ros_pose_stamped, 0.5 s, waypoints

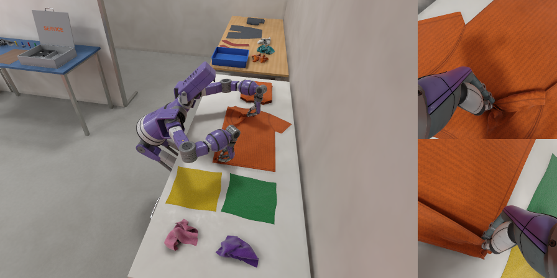R 438 -273 836, -69 0 -73, 71 -21 -67, 0, tips 13 41 124, 22 50 126, 2 51 125, -13 47 122. L 577 224 847, -70 0 -71, -69 26 68, 0, tips 13 -43 123, 22 -50 126, 2 -49 127, -12 -47 122. Base. Camera 551 -1380 1956, -13 74 -66, 98 19 2
right_pose: {position: {x: 0.4383, y: -0.2728, z: 0.8358}, orientation: {x: -0.723, y: -0.584, z: 0.287, w: 0.233}}
right_gripper: {position: 0.0000}
right_thumb: {thumb_x: 0.0134, thumb_y: 0.0407, thumb_z: 0.1243}
right_index: {index_x: 0.0223, index_y: 0.0500, index_z: 0.1256}
right_middle: {middle_x: 0.0024, middle_y: 0.0508, middle_z: 0.1252}
right_ring: {ring_x: -0.0127, ring_y: 0.0470, ring_z: 0.1220}
left_pose: {position: {x: 0.5772, y: 0.2236, z: 0.8468}, orientation: {x: 0.564, y: -0.733, z: -0.232, w: 0.302}}
left_gripper: {position: 0.0000}
left_thumb: {thumb_x: 0.0131, thumb_y: -0.0425, thumb_z: 0.1233}
left_index: {index_x: 0.0224, index_y: -0.0504, index_z: 0.1257}
left_middle: {middle_x: 0.0024, middle_y: -0.0495, middle_z: 0.1267}
left_ring: {ring_x: -0.0124, ring_y: -0.0468, ring_z: 0.1217}
base: {forward: 0.0000, left: 0.0000, turn_left: 0.000}

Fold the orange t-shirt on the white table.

right_pose: {position: {x: 0.4528, y: -0.2741, z: 0.8358}, orientation: {x: -0.718, y: -0.586, z: 0.292, w: 0.237}}
right_thumb: {thumb_x: 0.0200, thumb_y: 0.0764, thumb_z: 0.1044}
right_index: {index_x: 0.0177, index_y: 0.0259, index_z: 0.1127}
right_middle: {middle_x: 0.0050, middle_y: 0.0408, middle_z: 0.1193}
right_ring: {ring_x: -0.0127, ring_y: 0.0476, ring_z: 0.1219}
left_pose: {position: {x: 0.5835, y: 0.2228, z: 0.8428}, orientation: {x: 0.564, y: -0.733, z: -0.232, w: 0.302}}
left_thumb: {thumb_x: 0.0200, thumb_y: -0.0755, thumb_z: 0.1050}
left_index: {index_x: 0.0181, index_y: -0.0276, index_z: 0.1149}
left_middle: {middle_x: 0.0055, middle_y: -0.0354, middle_z: 0.1190}
base: {forward: -0.0002, left: 0.0002, turn_left: 0.000}
